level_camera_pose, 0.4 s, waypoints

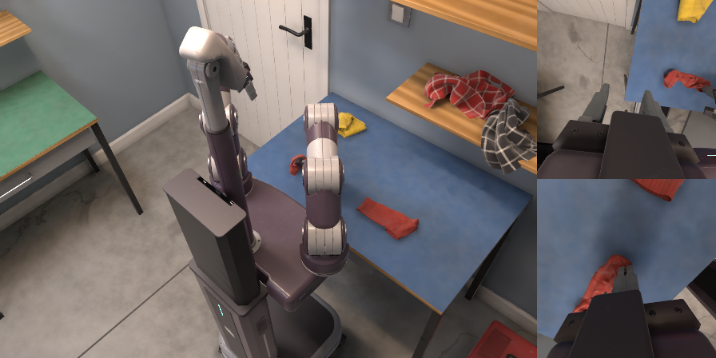R 103 1268 1026, 14 99 4, -9 6 -99, 2. L -174 1027 1291, 19 96 18, 70 0 -71, 60. Base. Camera 2066, -7 76 65, 100 9 0
R526817506514599504491506401002 L456757573519596518570500429060 B500500500

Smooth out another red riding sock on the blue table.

R526814506514599504491506401001
